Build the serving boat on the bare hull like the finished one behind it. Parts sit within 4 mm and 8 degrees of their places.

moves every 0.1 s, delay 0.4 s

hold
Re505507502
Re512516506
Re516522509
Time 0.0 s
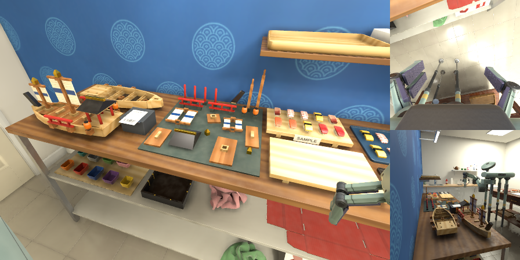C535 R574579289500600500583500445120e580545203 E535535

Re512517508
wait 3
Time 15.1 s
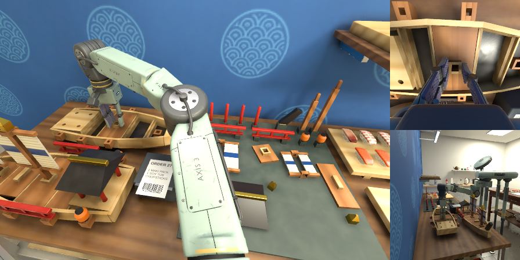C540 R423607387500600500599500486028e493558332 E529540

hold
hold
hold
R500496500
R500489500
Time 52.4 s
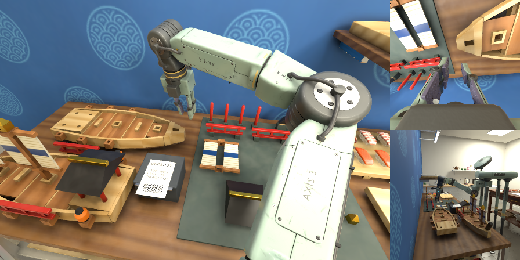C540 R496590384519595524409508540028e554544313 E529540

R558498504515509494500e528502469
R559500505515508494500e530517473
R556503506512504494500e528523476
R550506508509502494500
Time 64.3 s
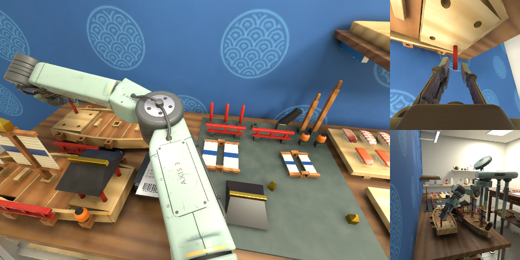C540 R381589397474571565408502462032e483559329 E529540

R562498499495495490500
R564499500495495489500
R564500501494494489500
R564501501494494489500
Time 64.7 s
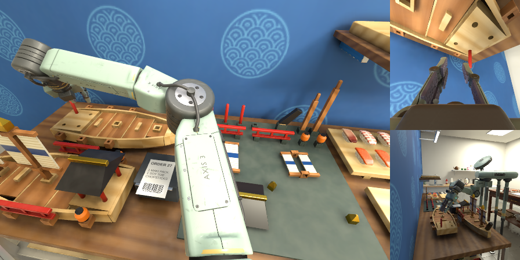C540 R401584393479576561410510457033e500554331 E529540

R564501501493494489500
R563500501493493489500
R565499501493493489500
R563500501493493489500
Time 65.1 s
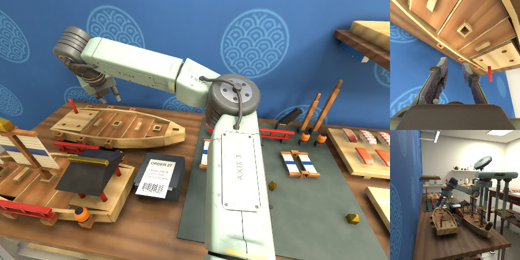C540 R429584393487583554417520448033e521551330 E529540

R565500501492492489500e532501488
R565500501492492489500e530502488
R563500501492492490500
R563500501491492490500
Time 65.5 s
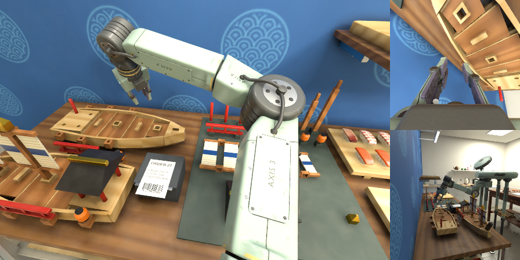C540 R456584394495589545427527438033e537550325 E529540

R565500501491492490500
R564499500491492490500
R562499500491492491500
R564499500491492491500
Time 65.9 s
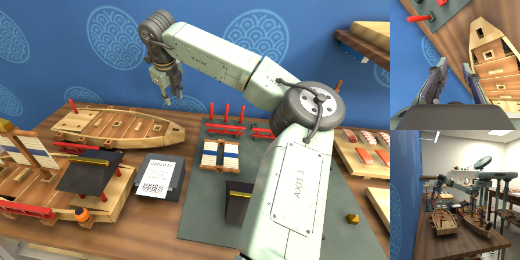C540 R484584394504594534440530426033e550550319 E529540

R562500500491492492500
R562500501491492492500
R564500501491492492500
R562499500491492493500
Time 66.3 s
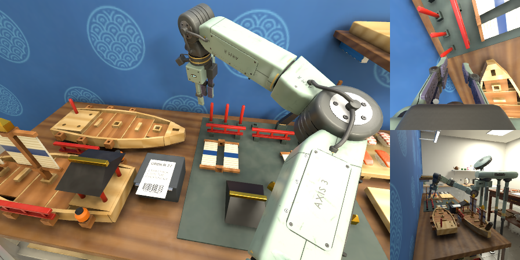C540 R511583395513596523454527416033e558549313 E529540

R564499500491492493500
R562499500491493494500
R563500501491493494500
R561502501492493495500
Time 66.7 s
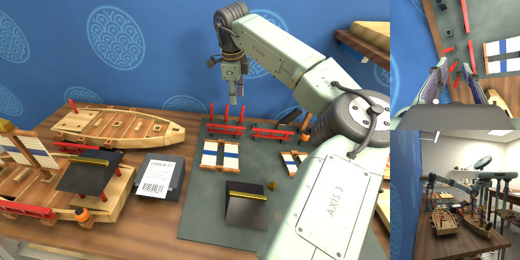C540 R539583395522597512467519408033e563549309 E529540

R560505500492493495500
R551509500493495496500
R535513500496496497500
R522515500497497497500
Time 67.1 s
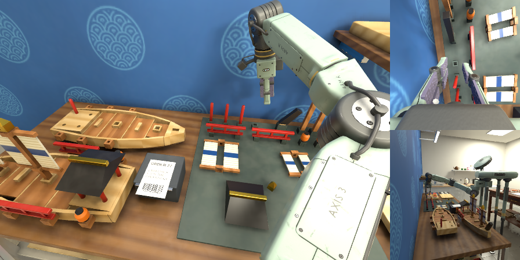C540 R566583396528596502478508403033e563549309 E529540

R512513500498498498500
R506510501
hold
R500501500500500499500
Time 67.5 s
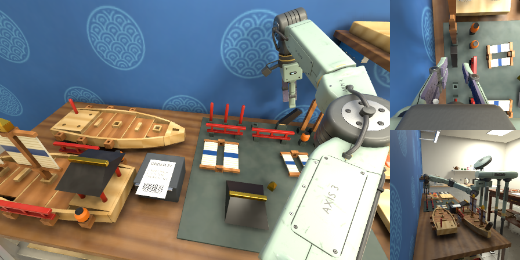C540 R583588396532595496485501401033e563551310 E529540

hold
hold
hold
R501504500
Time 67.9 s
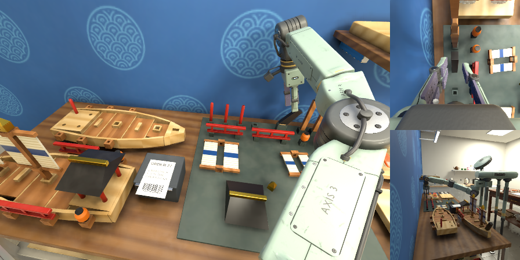C540 R585591396533594495485500401033e564553310 E529540

R503509500
R506515499500500501500
R507519499
R507520499
R506517499
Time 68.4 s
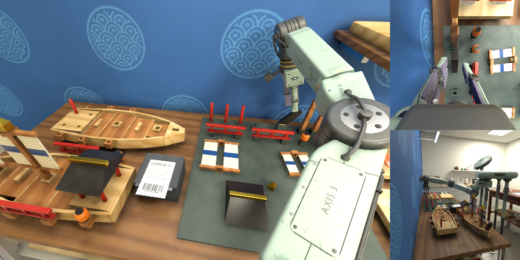C540 R585592396534594495485500401033e564553310 E529540

R504512499
R503507499
hold
hold
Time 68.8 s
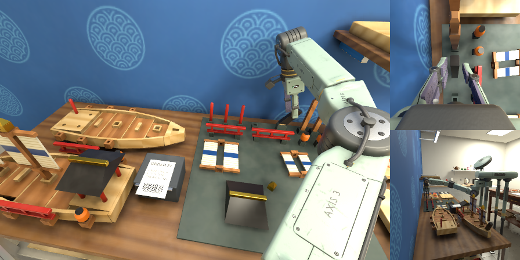C540 R588601395533594495485500401033e567557309 E529540

R500500501500500500475
hold
hold
hold
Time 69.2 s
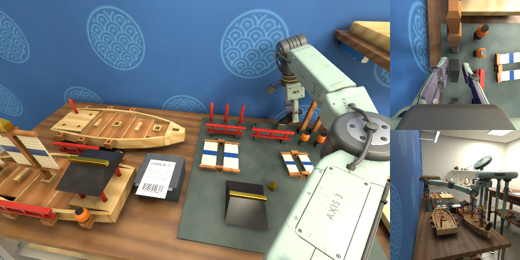C540 R589603395533594495485500401033e568558309 E529540

hold
hold
hold
hold
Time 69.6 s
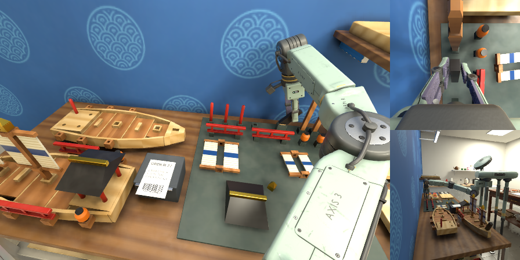C540 R589603395533594495485500401018e568558309 E529540

hold
hold
R500493499
R500484499
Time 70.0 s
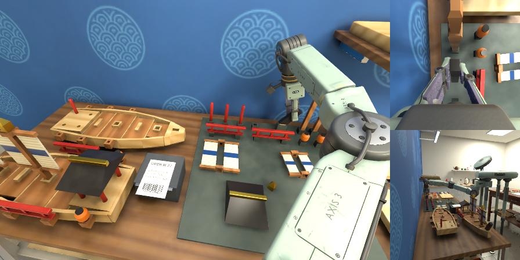C540 R589603395533594495485500401017e568558309 E529540

R500475500
R499471500
R495469499
R488470498
R476476496e496490498
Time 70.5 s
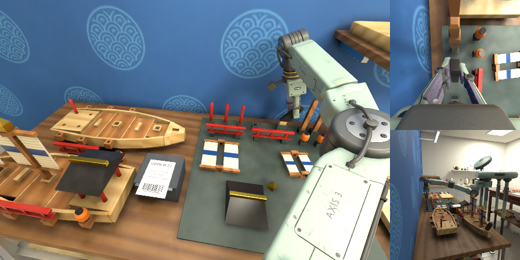C540 R589597395533594495485500401017e566555309 E529540

R463485494e501494495
R451493492500500499500
R443497491501500500500
R438499490
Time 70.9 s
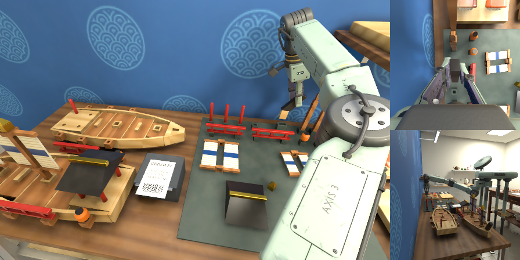C540 R583584394533594495485500401017e563550310 E529540

R439499491500500501500
R439497493500500500500
R438495494
R439493494
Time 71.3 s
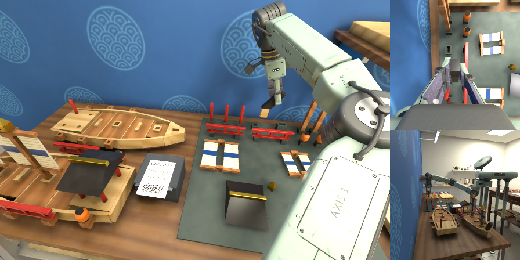C540 R560582390534594497486502401017e564547308 E529540

R439492494
R439492493e471487512
R438492493e467483510
R440493492499500501500e466485510
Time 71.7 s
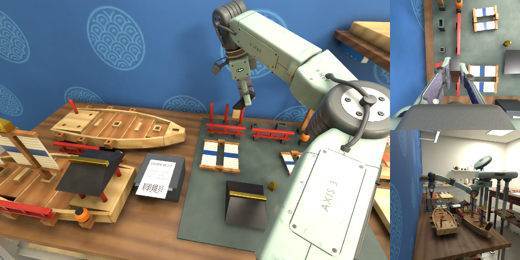C540 R534580387535594497486503401017e556545312 E529540

R443497491e468490510
R448504490e474496510
R456510490500500501500
R470516493
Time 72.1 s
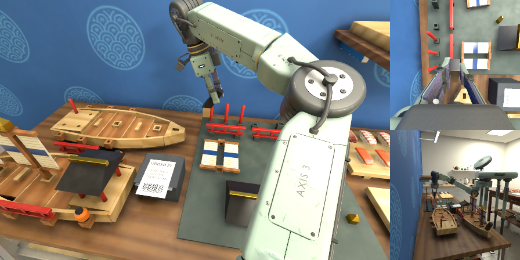C540 R507576383534594497486502401017e542539317 E529540

R483520496
R492518497
R497514499
R499508500
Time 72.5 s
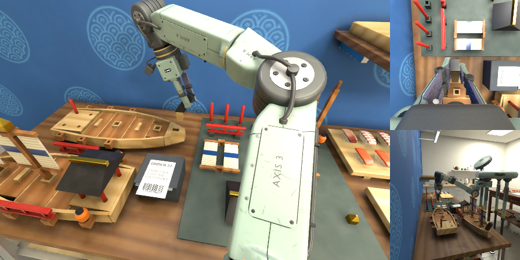C540 R488580379534594496486501401017e533539321 E529540

hold
hold
hold
hold
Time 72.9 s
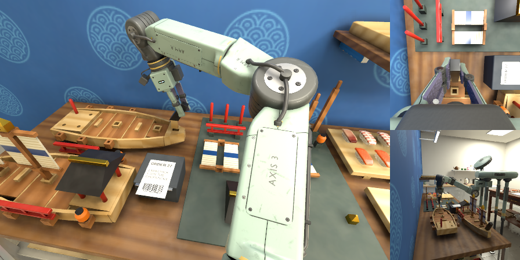C540 R486587378533594496486501401017e534541322 E529540

hold
R501501500
R501503501499501501500
R501504501
R500504501500500500500
R500505500
R500506500
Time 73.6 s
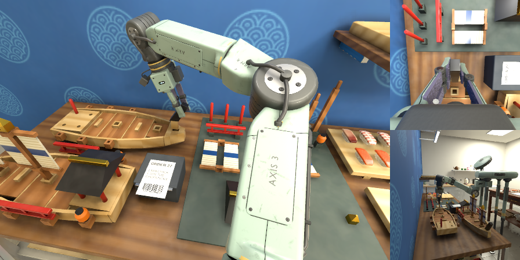C540 R486587378533594496485500401017e534542322 E529540

hold
hold
hold
hold
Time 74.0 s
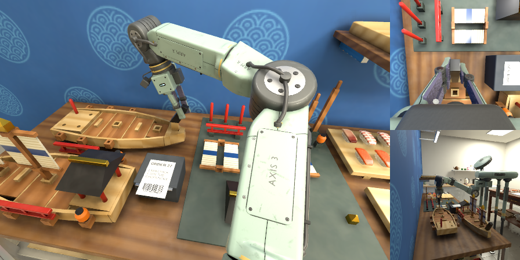C540 R486589378533594496485501401017e534543323 E529540

R500504500
R500508500
R500511500
R500513500
R500514500
R500513500
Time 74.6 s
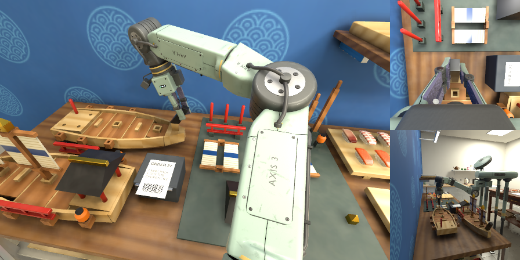C540 R486591378533594496485501401017e535544323 E529540

R500509500
R500505500
hold
hold
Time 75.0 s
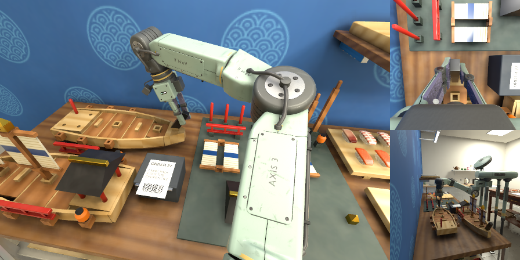C540 R486596378533594496485500401017e536546324 E529540

R500501500500500500512
hold
hold
hold
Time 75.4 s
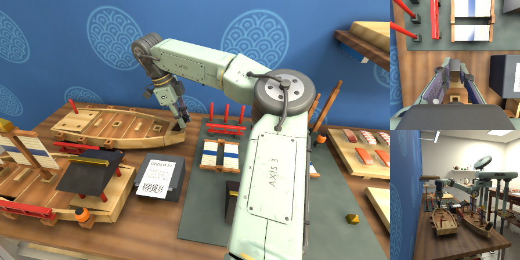C540 R486598378533594496485501401017e536547324 E529540

R499498500
R497492500
R495485501
R492478501
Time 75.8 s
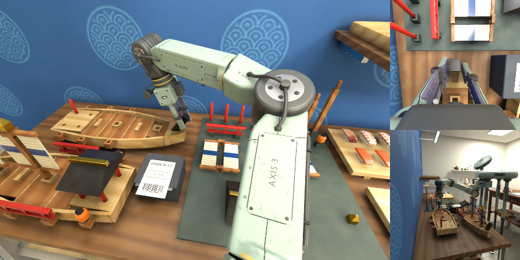C540 R486598378533594496485500401029e536547324 E529540

R491473501500500500511
R495472501
R503476500
R519485499
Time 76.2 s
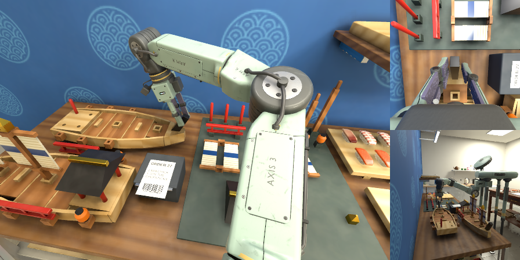C540 R484593379533594496485500401029e533544324 E529540

R536494498
R551503498501502500500
R560508499501504500500
R563510501502506500500
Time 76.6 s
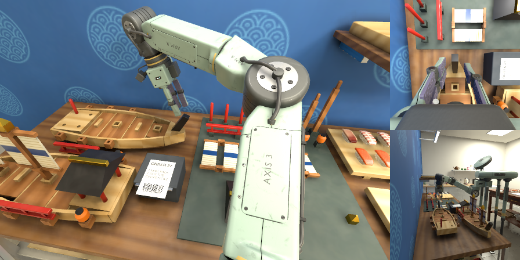C540 R486582379533594496485501401040e533540322 E529540

R562510504503508500500
R562509504502510499500
R563509505500511498500
R562510504498512497500
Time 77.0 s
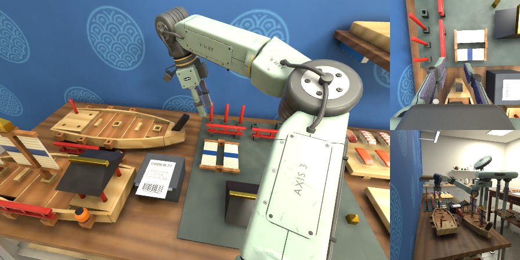C540 R510585379532595496480503402040e550540314 E529540

R562512503498513496500
R561513501497512496500
R561513499497512496500
R562513499497512495500
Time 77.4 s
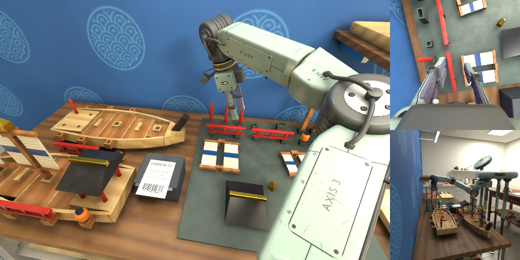C540 R538589381533594491464504407040e560543308 E529540

R563512499496511494500
R560510498496509495500
R557508497496507495500
R543510496497504496500
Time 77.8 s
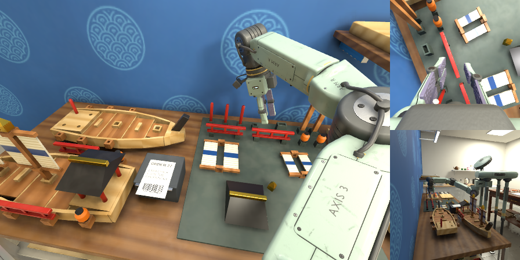C540 R565595381536591480448502415040e565547306 E529540

R527513495498502498500
R516514495499500499500
R510512496499500499500
R504507498
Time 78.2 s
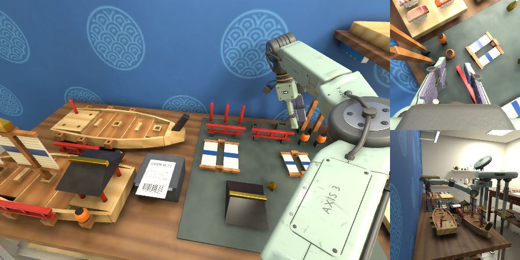C540 R588599380539587471438501421040e565552308 E529540

hold
hold
hold
R500500500
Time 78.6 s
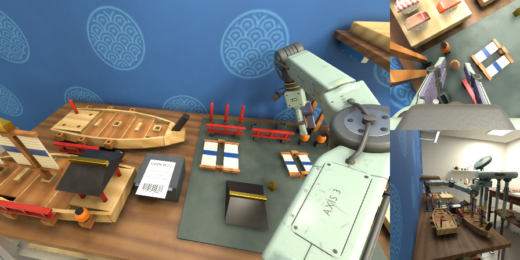C540 R593604379539586469438500422040e567554307 E529540

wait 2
R502504499
R504509497
R505512496
R506514495
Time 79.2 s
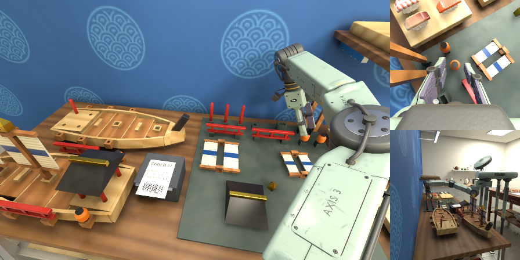C540 R593604379539586469438500422040e568554307 E529540

R505511496
R503507498
hold
hold
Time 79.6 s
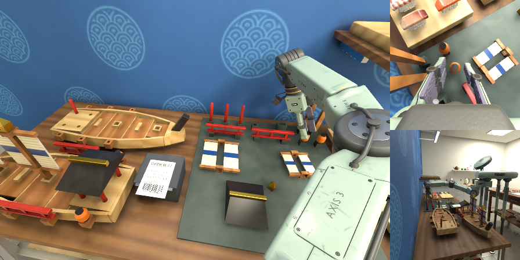C540 R595609377540586469438500422040e570556306 E529540

R501500499500499499473
hold
R500500500500500500500
hold
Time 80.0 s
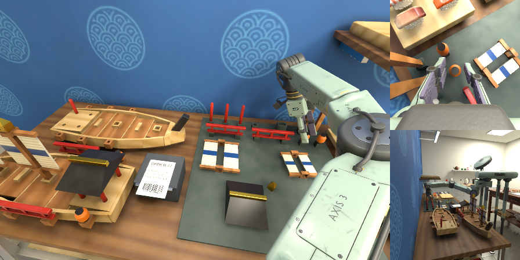C540 R596611377539586469438500422040e571556305 E529540

hold
hold
hold
hold
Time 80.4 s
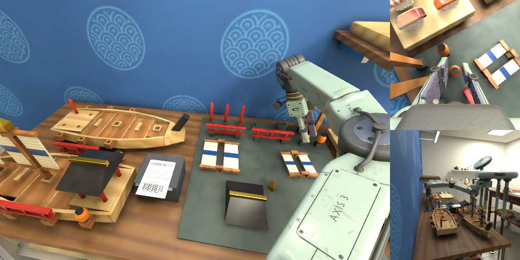C540 R596611376540586469438500421025e571556305 E529540

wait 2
R500492500
R500484500
R499477499
R496473497
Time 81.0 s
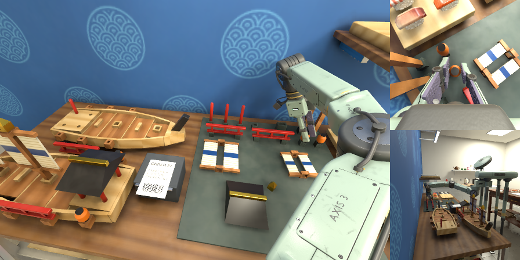C540 R596611377540586469438500421024e571556305 E529540

R488475491
R477481484499501501500
R464488478500502505500
R451493474501503508500
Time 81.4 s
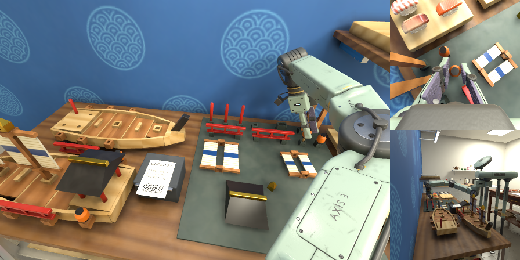C540 R596603376540586469438501421024e569552304 E529540

R444497475502506510500
R441499479503509511500
R439499484504513511500
R437498488504517510500
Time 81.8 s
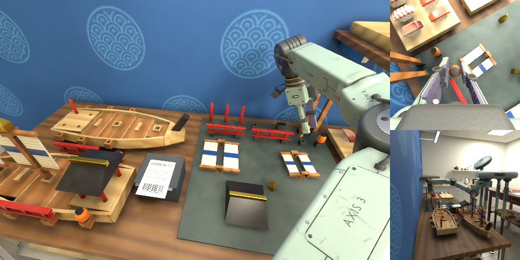C540 R584596368536588469437499422024e573546296 E529540

R438498492504518510500
R438498495504519511500
R437497496503520511500
R438496498502521510500
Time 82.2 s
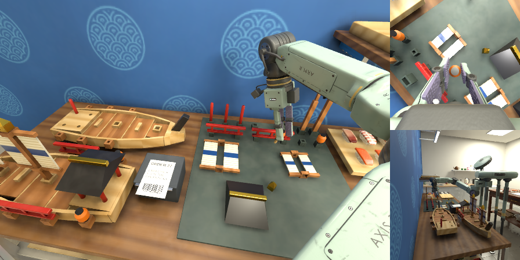C540 R555595359517594471425493434024e576544292 E529540

R438496499501521510500
R437495500500522511500
R437495502499522510500e496511513
R439495502498521509500e495512514
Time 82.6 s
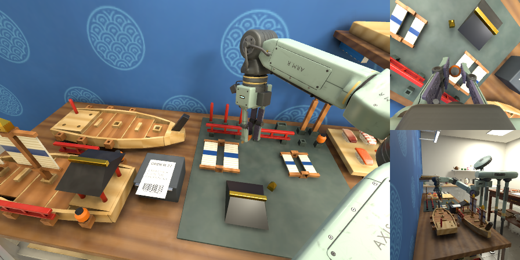C540 R532594357498596473412485454024e574544294 E529540

R437495503497521510500e493516518
R439494503497521509500e491514519
R437494503495522508500
R438494503494521507500
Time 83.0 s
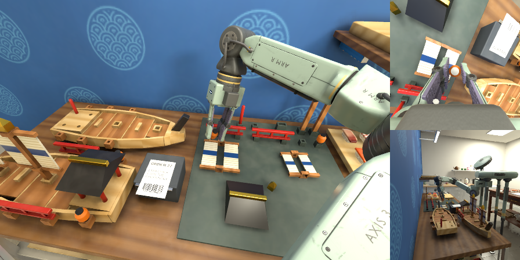C540 R505592356477594477405473484024e571547299 E529540

R438494504493520503500e476503524
R438494505492519500500e468503529
R438494505491518498500e462503530
R438494505492518497500e457497527
